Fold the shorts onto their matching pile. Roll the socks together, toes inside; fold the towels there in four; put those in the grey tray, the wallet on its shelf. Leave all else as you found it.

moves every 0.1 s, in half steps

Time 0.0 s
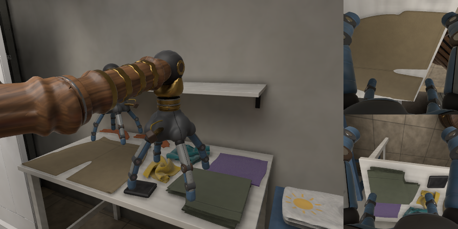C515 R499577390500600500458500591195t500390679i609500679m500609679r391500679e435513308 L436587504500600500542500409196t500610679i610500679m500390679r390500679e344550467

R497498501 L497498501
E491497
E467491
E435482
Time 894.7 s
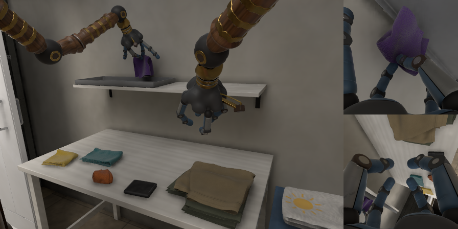C515 R524553433498579562401506489046t500467679i533500679m500533679r467500679e548440305 L455502608529579554463561430004t500500676i619500676m499477677r376500674e369492502

L488516481
L486512478
L486510478
L484510479
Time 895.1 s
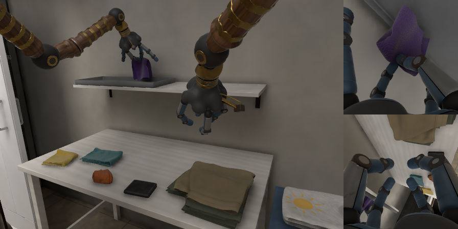C515 R524553433498579562401506489046t500467679i533500679m500533679r467500679e548440305 L453505604529579555463562430003t500500676i619500676m499477677r376500674e367497499

L484510479
L484508477
L484506477498500501500
L485508476
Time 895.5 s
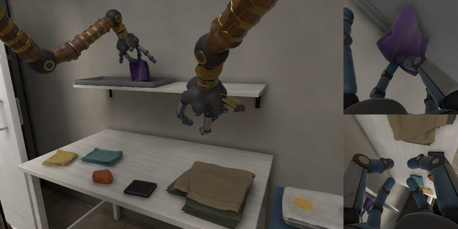C515 R524553433498579562401506489046t500467679i533500679m500533679r467500679e549440305 L450507599528579554463561430003t500500676i619500676m499477677r376500674e364501496

L486508478498500501500
L486510478496500502500
L486510478
L486510478496500502500
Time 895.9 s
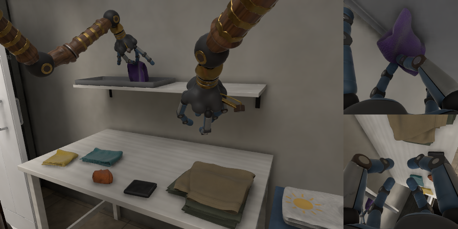C515 R524553433498579562401506489046t500467679i533500679m500533679r467500679e549440305 L447510594528580553462560429003t500500676i619500676m499477677r376500674e363505493

L484510479
L484510479496500502500
L485512481495500503500e492504497
L487512480495500503500
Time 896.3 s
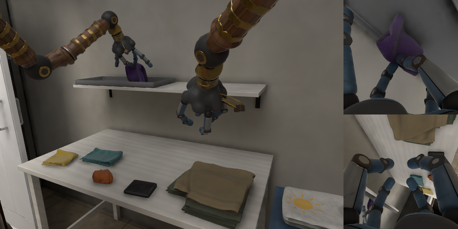C515 R524553433498579562401506489046t500467679i533500679m500533679r467500679e549440305 L445512590527582551462557428003t500500676i619500676m499477677r376500674e361507491

L487516480495500503500
L488516481494500501500
L488516481494500501500
L486516482495500503500
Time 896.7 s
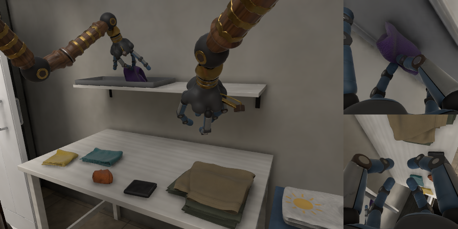C515 R524553433498579562401506489046t500467679i533500679m500533679r467500679e549440305 L443516586525584547461554425003t500500676i619500676m499477677r376500674e360509489

L487518484495500503500
L490518485493500504500
L489518483493500504500
L489518483493500504500
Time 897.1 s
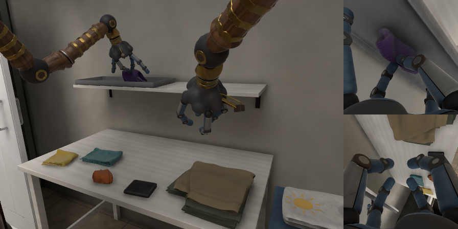C515 R524553433498579562401506489046t500467679i533500679m500533679r467500679e549440305 L441521582523587543459549423003t500500676i619500676m499477677r376500674e360511488

L489520488493500504500
L491522491493500504500
L494522492493500504500
L495522496491500505500
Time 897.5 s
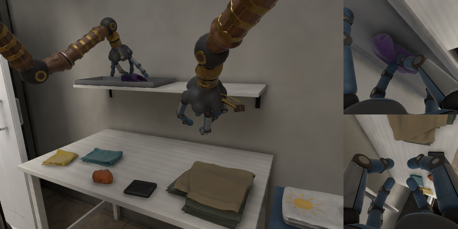C515 R524553433498579562401506489046t500467679i533500679m500533679r467500679e549440305 L440526580521590539458544420003t500500676i619500676m499477677r376500674e360511487

L496522497491500505500
L497518499493500504500
L496514497
L496508497498500501500
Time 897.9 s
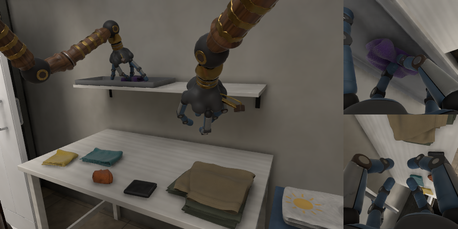C515 R524553433498579562401506489046t500467679i533500679m500533679r467500679e549440305 L439530580518592534457539418003t500500676i619500676m499478677r376500674e361510488

hold
L497500499
hold
hold
L497496499496502502500
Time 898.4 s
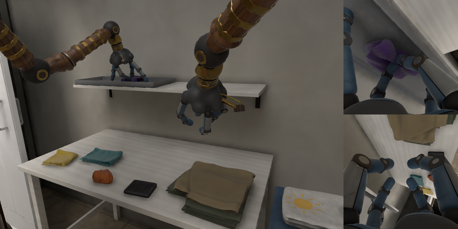C515 R524553433498579562401506489046t500467679i533500679m500533679r467500679e549440305 L439531580518592534457538418003t500500676i619500676m499478677r376500674e361510488

L496492500495502503500t500499497i506500496m501511494
L496488502495500503500t500518503i518500488m501501499r488500492
L498486501495500503500t500529505i518500488m501493502r482500487
L497484499495500503500t500522501i516500489m501490503r483500487
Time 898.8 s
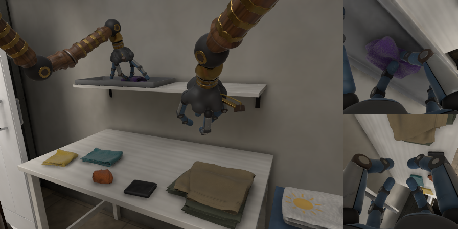C515 R524553433498579562401506489046t500467679i533500679m500533679r467500679e549440305 L440529580516594530455534417019t500517679i633500667m500478676r368500669e362507491

L497484499495500503500t500515500i511500492m500492503r490500492
L497482499t500505499i508500493r494500495
L496482500t500502500i505500496m500499500
L495482498r495500496
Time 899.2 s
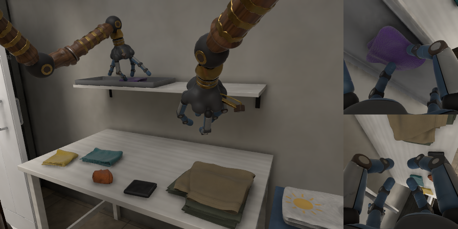C515 R524553433498579562401506489046t500467679i533500679m500533679r467500679e549440305 L439526580515595527455531416041t500530679i645500658m500470679r361500664e364505493

L496482497r495500496
L496482497r495500496
L496482497r496500496
L495478496502500499500r497500497
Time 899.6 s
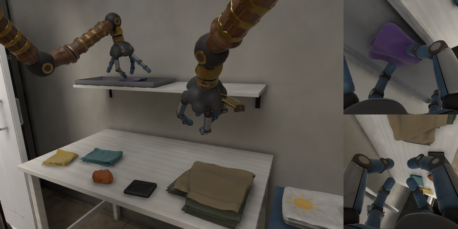C515 R524553433498579562401506489046t500467679i533500679m500533679r467500679e549440305 L439523579515595528455531416041t500530679i646500658m500470679r357500660e364504494

L491474491504500498500
L485464485506500495500e486506498
L484456479510500493500
L479458473512500494500
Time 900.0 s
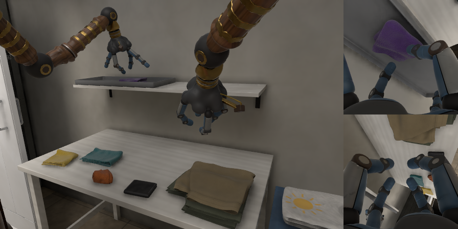C515 R524553433498579562401506489046t500467679i533500679m500533679r467500679e549440305 L437515577518593533456537418041t500530679i646500658m500470679r354500658e361506493

L478464466514500493500
L473472462512498494500
L472480458511496494500
L472486456509496495500
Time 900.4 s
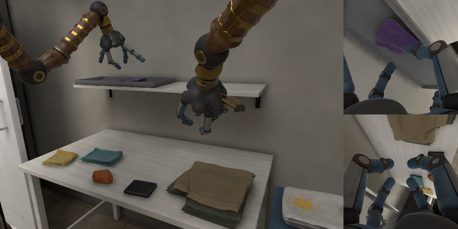C515 R524553433498579562401506489046t500467679i533500679m500533679r467500679e549440305 L433508569522588542459548422041t500530679i646500658m500470679r354500658e357513486

L471490457507498496500
L471494461507498496500
L475496466505498497500
L481498472504498498500
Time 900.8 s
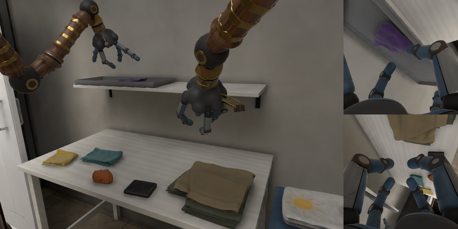C515 R524553433498579562401506489046t500467679i533500679m500533679r467500679e549440306 L427506560524585547462553424041t500530679i646500658m500470679r354500658e354519478

L487500480502498499500
L493500490
L495500498500500500500
hold
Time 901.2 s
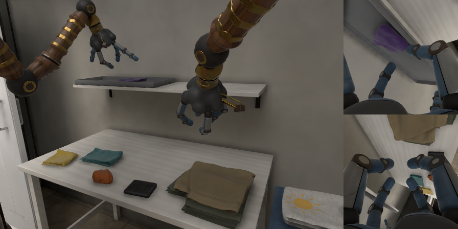C515 R524553433498579562401506489046t500467679i533500679m500533679r467500679e549440306 L426506558524584549463554425041t500530679i646500658m500470679r354500658e353521476

hold
L497500506498504501500
L498502517496510502500
L495504530493516504500
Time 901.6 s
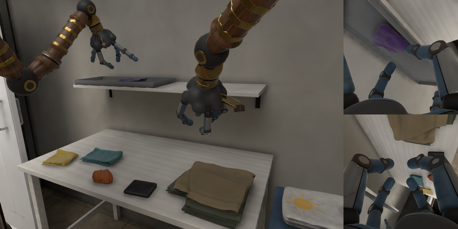C515 R524553433498579562401506489046t500467679i533500679m500533679r467500679e549440306 L426507560525585546460553425041t500530679i646500658m500470679r354500658e353520477

L495504539491520505500
L494506541490522503500
L494506541490522503500e489466544
L496506540491522505500
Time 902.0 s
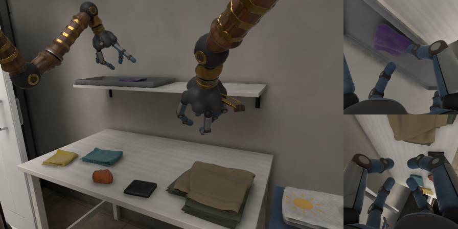C515 R524553434498579562401506489046t500467679i533500679m500533679r467500679e549440306 L426509569529589536446546429041t500530679i646500658m500470679r354500658e351514486

L495506539491522505500
L495506539488522504500
L496504540488522504500
L496506540491522505500
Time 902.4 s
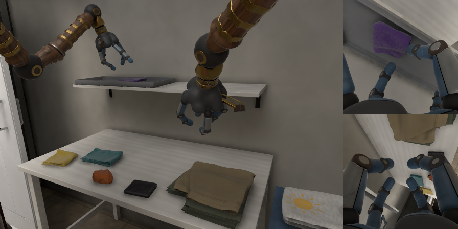C515 R524553433498579562401506489046t500467679i533500679m500533679r467500679e549440305 L426510577530593523433537436041t500530679i646500658m500470679r354500658e351505495

L496506540493522504500
L496506540491522505500
L496506540491522505500
L496506540491522505500
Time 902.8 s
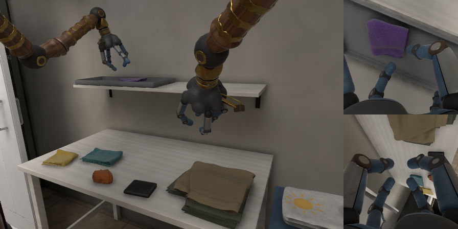C515 R524553433498579562401506489046t500467679i533500679m500533679r467500679e549440305 L426513586529595510421530447041t500530679i646500658m500470679r354500658e352495503

L496506540491522505500
L496506540493520504500
L496506540493520504500
L496506540491522505500
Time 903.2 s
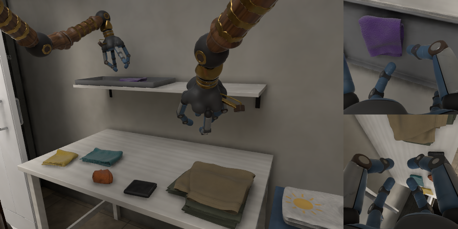C515 R524553433498579562401506489046t500467679i533500679m500533679r467500679e548440305 L426515595527596498412523459041t500530679i646500658m500470679r354500658e356481512

L496504540491520505500
L498504535493518504500
L497504529495516503500
L496502522497512504500
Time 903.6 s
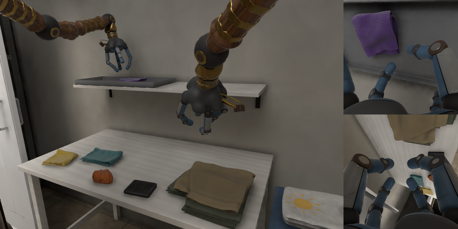C515 R524553433498579562401506489046t500467679i533500679m500533679r467500679e548440305 L426516603523597487406518472041t500530679i646500658m500470679r354500658e364463519

L494500514499508503500
L496498505
hold
hold
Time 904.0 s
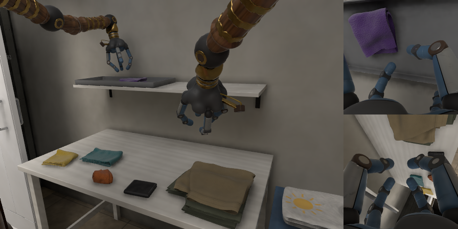C515 R524553433498579562401506489046t500467679i533500679m500533679r467500679e548440305 L426517605521597485405517475041t500530679i646500658m500470679r354500658e368456520

hold
hold
hold
L497498495
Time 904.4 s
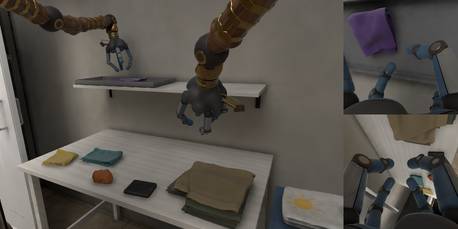C515 R524553433498579562401506489046t500467679i533500679m500533679r467500679e548440305 L426517606521597486405517475041t500530679i646500658m500470679r354500658e368456520

hold
hold
hold
L491498487502496499500
L484496474506490499500
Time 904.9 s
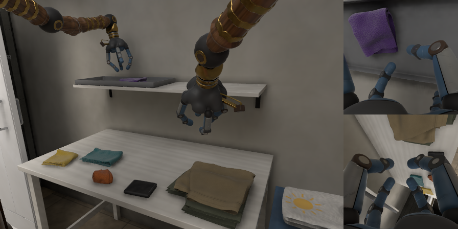C515 R524553433498579562401506489046t500467679i533500679m500533679r467500679e548440305 L426516605521597487405517474041t500530679i646500658m500470679r354500658e366459519

L477494465510484497500
L477492460511482494500
L476494458511480494500
L476496454512478496500
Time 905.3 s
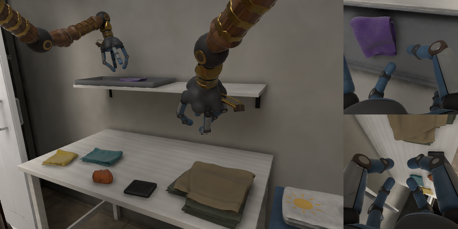C515 R524553433498579562401506489046t500467679i533500679m500533679r467500679e548440305 L421515597525597499410522463041t500530679i646500658m500470679r354500658e354481512

L474496450512476496500e461570460
L472496451512474496500
L472498451512476496500
L472500451513476495500
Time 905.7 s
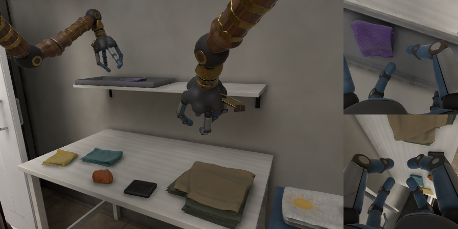C515 R524553433498579562401506489046t500467679i533500679m500533679r467500679e549440305 L416514587526596514419529449041t500530679i646500658m500470679r354500658e346497502

L473498453513474495500
L473498453512474498500
L473500453512476498500
L475502452512476496500
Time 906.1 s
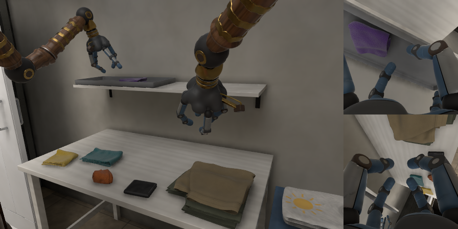C515 R524553433498579562401506489046t500467679i533500679m500533679r467500679e549440305 L411514577525592529431538438041t500530679i646500658m500470679r354500658e343510489

L474502455509474495500
L472504456503474492500
L470508455497474490500
L468514456495472491500
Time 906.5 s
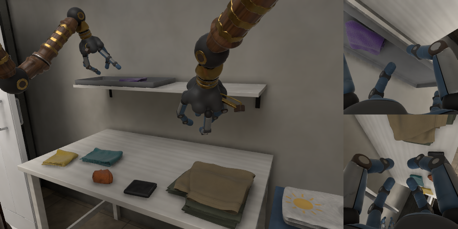C515 R524553433498579562401506489046t500467679i533500679m500533679r467500679e549440306 L406515568523590537447544427041t500530679i646500658m500470679r354500658e342520478

L466520457495472491500
L464526458495474491500
L463528459495474491500
L463530459497474490500
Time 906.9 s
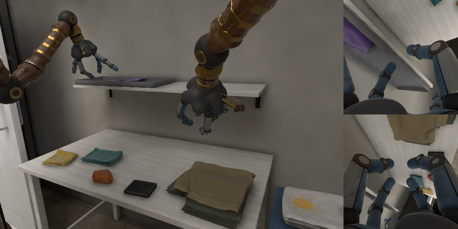C515 R524553433498579562401506489046t500467679i533500679m500533679r467500679e549440306 L399520559522589539465545418041t500530679i646500658m500470679r354500658e342527465

L464534462497472490500
L464536465495472491500
L465536467495474491500
L466538470497474490500
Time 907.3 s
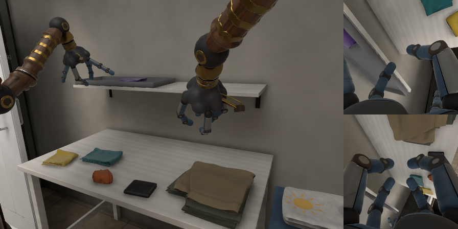C515 R524553433498579562401506489046t500467679i533500679m500533679r467500679e549440306 L392527551521589541486544411041t500530679i646500658m500470679r354500658e343534450

L469538471497472490500
L473536474495472491500
L479528482497478495500
L489514492499490498500
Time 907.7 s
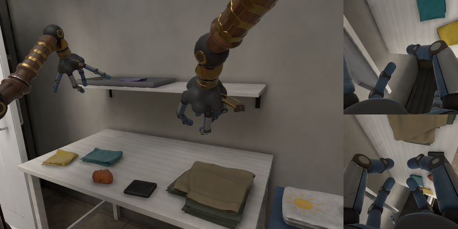C515 R524553433498579562401506489046t500467679i533500679m500533679r467500679e549440306 L386535546518588543508542410041t500530679i646500658m500470679r354500658e344537437

hold
hold
hold
hold
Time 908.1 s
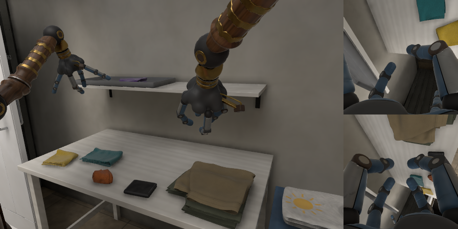C515 R524553433498579562401506489046t500467679i533500679m500533679r467500679e549440306 L385536545518588543510542410041t500530679i646500658m500470679r354500658e345537437

L496498500
hold
L497500499
hold
L497500499
L496502500499498498500
L489514492496488497500
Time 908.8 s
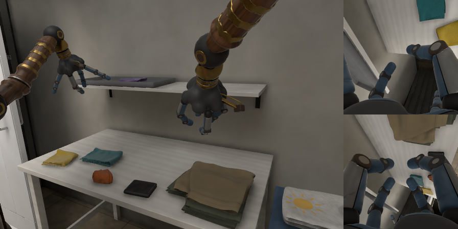C515 R524553433498579562401506489046t500467679i533500679m500533679r467500679e549440306 L385537546518589543511542410041t500530679i646500658m500470679r354500658e344537437

L481530485494478497500
L477538482494474497500
L477542482493472495500
L478542484493472495500
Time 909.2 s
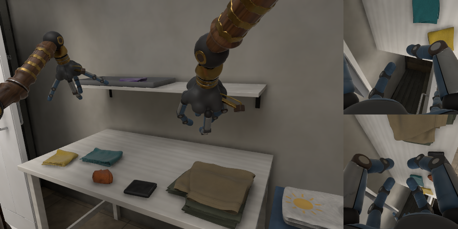C515 R524553433498579562401506489046t500467679i533500679m500533679r467500679e549440306 L381545542512590541529536412041t500530679i646500658m500470679r354500658e346538430

L479546486493472495500
L480548488494472497500
L480550488494474497500
L480548488493472495500
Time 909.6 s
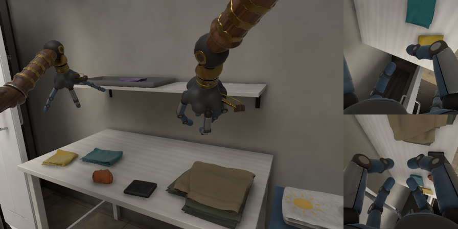C515 R524553433498579562401506489046t500467679i533500679m500533679r467500679e549440306 L377555539507592538549530418041t500530679i646500658m500470679r354500658e346539424

L480550488493472495500
L479552491494472497500
L480554492493472495500
L482554491493474495500
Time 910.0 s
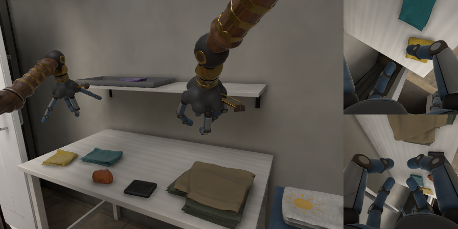C515 R524553433498579562401506489046t500467679i533500679m500533679r467500679e549440306 L373567537503594534567523429041t500530679i646500658m500470679r354500658e347539420

L482554491493474495500
L482554491494472497500
L482556491494472497500
L481556494492474497500
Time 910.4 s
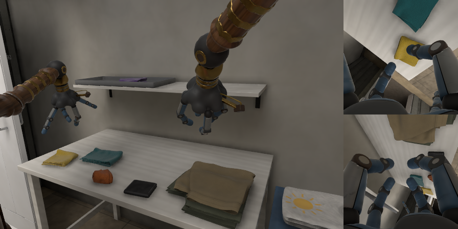C515 R524553433498579562401506489046t500467679i533500679m500533679r467500679e549440306 L370580535499596529581517444041t500530679i646500658m500470679r354500658e347539417

L481556494489474501500
L480558497488474502500
L480562497488476504500
L478562498487476505500
